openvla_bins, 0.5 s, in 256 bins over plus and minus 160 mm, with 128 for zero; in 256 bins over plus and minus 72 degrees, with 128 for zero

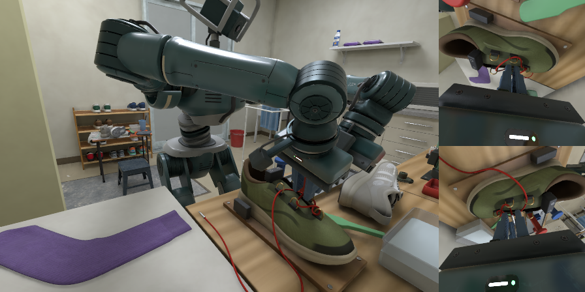R 161 83 397, 19 71 68, -53 -51 68, 16. L 193 79 420, -50 83 23, 53 51 -67, 5. Base. Camera 1129, 5 -95 -31

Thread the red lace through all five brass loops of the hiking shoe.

135 130 134 128 127 129 36 132 125 128 127 128 129 0 128 128 128
